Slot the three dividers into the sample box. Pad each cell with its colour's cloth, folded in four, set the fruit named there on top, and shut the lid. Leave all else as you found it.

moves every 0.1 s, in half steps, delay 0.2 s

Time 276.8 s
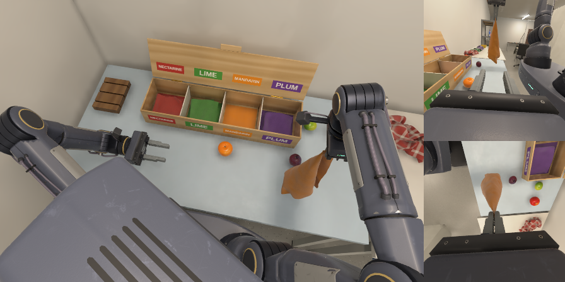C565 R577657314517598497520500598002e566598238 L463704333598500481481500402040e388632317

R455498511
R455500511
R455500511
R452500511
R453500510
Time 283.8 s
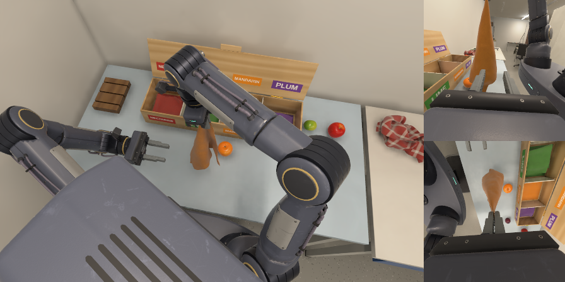C565 R498660336517598497520500598002e543600282 L463704333598500481481500402040e388632316

hold
hold
hold
hold
hold
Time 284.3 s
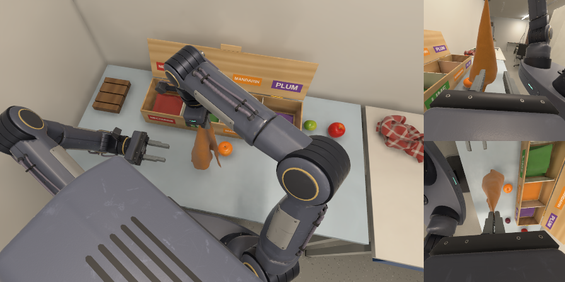C565 R498660336517598497520500598002e543600282 L463704333598500481481500402040e388632316

hold
hold
hold
hold
hold
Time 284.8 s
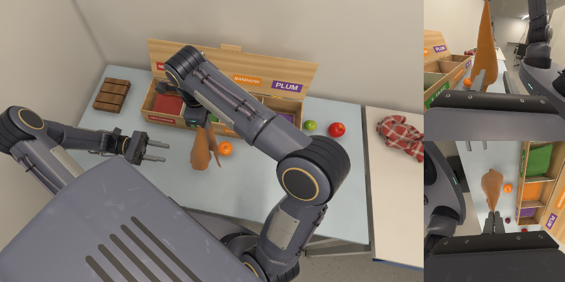C565 R498660336517598497520500598002e543600282 L463704333598500481481500402040e388632316

hold
hold
hold
hold
hold
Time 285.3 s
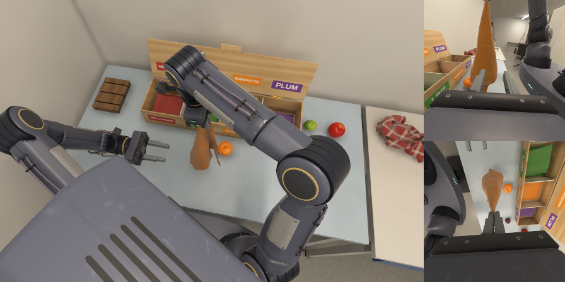C565 R498660336517598497520500598002e543600282 L463704333598500481481500402040e388632316

hold
hold
hold
hold
hold
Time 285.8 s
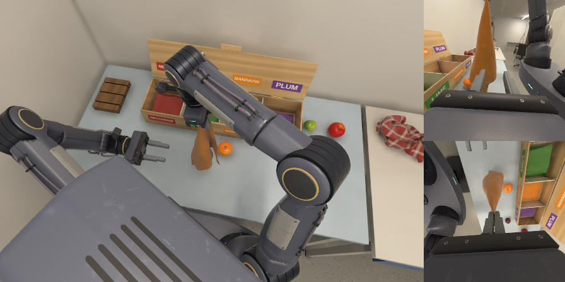C565 R498660336517598497520500598002e543600282 L463704333598500481481500402040e388632316

hold
hold
hold
hold
hold
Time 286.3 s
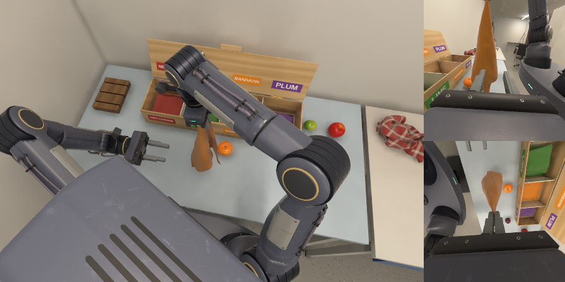C565 R498660336517598497520500598002e543600282 L463704333598500481481500402040e388632316

hold
R503500498500494500500
R503498498500490500500
R502498496500488500500
R501498497500484500500
R501498497500482500500
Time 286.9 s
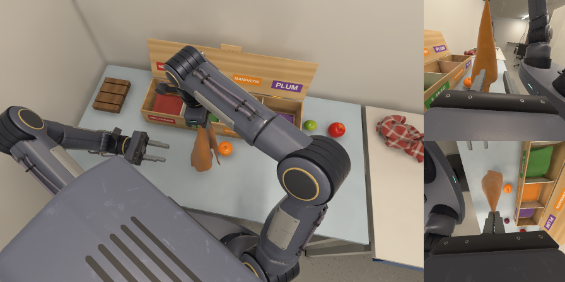C565 R499660336517598497516500599002e544600282 L463704333598500481481500402040e388632316

R502498496500482500500
R502498496500480500500
R502498496500476500500
R502500496500474500500
R502500496500472500500
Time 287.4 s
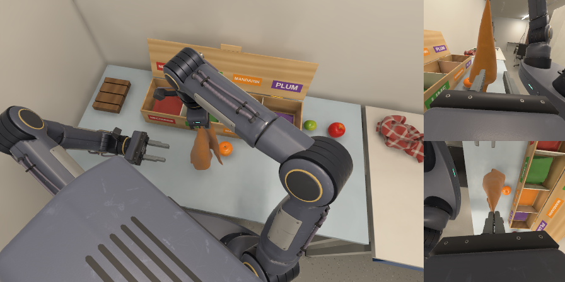C565 R498660336518598500498500600002e545600281 L463704333598500481481500402040e388632316

R502498496500470500500
R502496496501468502500
R502498496501466502500
R502498496500466500500
R502498496500464500500
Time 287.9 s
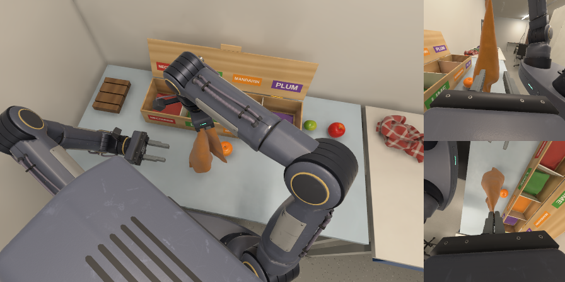C565 R499660336517598505470500596002e547599280 L463704333598500481481500402040e388632316

R502498496500462500500
R502496496500462500500
R502496496500464500500
R502498496500464500500e516502499
R502500496500464500500
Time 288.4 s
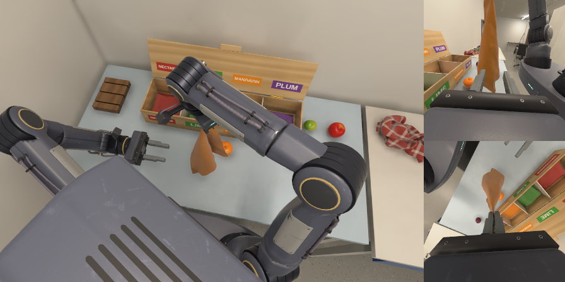C565 R499659335515598510443500582002e549599278 L463704333598500481481500402040e388632316

R502498496500464500500
R502498496500464500500
R502496496500464500500
R502498496500464500500
R502498496500462500500
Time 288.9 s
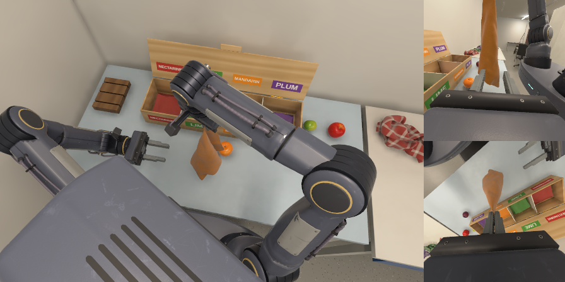C565 R499659335510598514417501556002e554599277 L463704333598500481481500402040e388632316

R502498496501464502500
R502498496501464502500
R502498496500464500500
R502498496500464500500
R501498494500462500500
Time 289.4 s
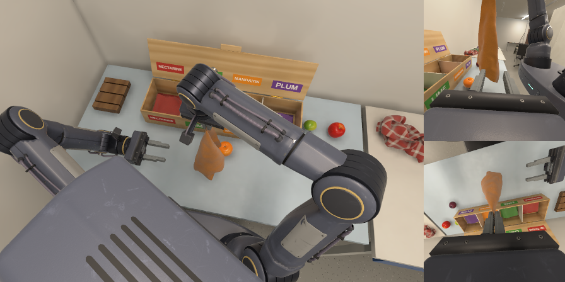C565 R499659335504598517403500525002e557599275 L463704333598500481481500402040e388632316

R502498496500464500500
R502496496500464500500
R502498496500464500500
R502498496500462500500
R502498496500464500500e513506505
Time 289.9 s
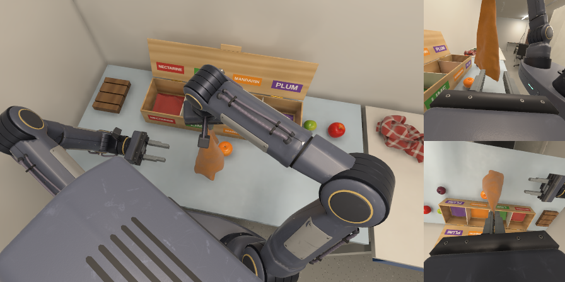C565 R499659334499598517400500491002e560600273 L463704333598500481481500402040e388632316

R502498496500464500500
R502500496500464500500
R501498497500464500500
R501498497500464500500
R502498496500464500500
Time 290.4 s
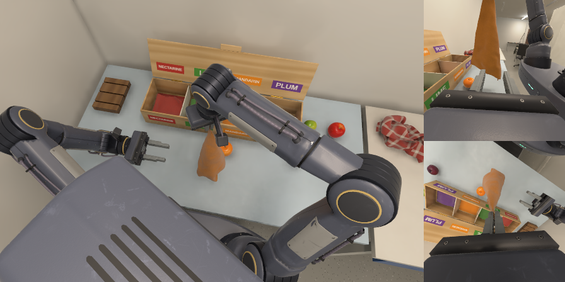C565 R499659334493599516409500458002e563601274 L463704333598500481481500402040e388632316

R502498496500464500500
R501498494500464500500
R502498496500464500500
R502498496500462500500
R502498496500462500500
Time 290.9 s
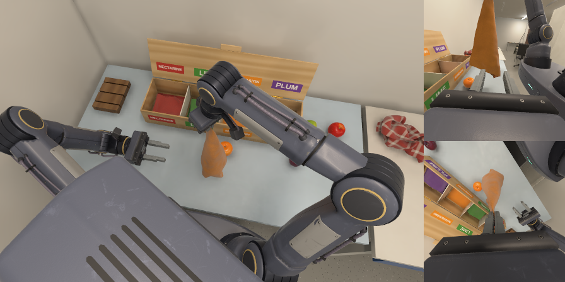C565 R499659334488599512428500430002e565602275 L463704333598500481481500402040e388632316

R502498496500464500500
R502496496500464500500
R502498496500464500500
R501498494500464500500
R501498494500464500500e511512519
